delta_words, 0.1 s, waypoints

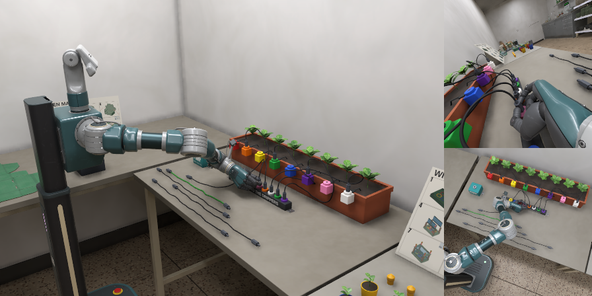R 135 789 1662, 88 48 3, 6 -6 -100, 0, tips 20 37 104, 19 60 108, 7 45 62, -10 43 56, -22 42 51. Base. Camera 836, -1 35 94, 100 4 0

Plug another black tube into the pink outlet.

R left 3 down 19 away 6 ccw 1 tipleft 1t501521485i505475481m500500500r500500500l501499501 B500499500
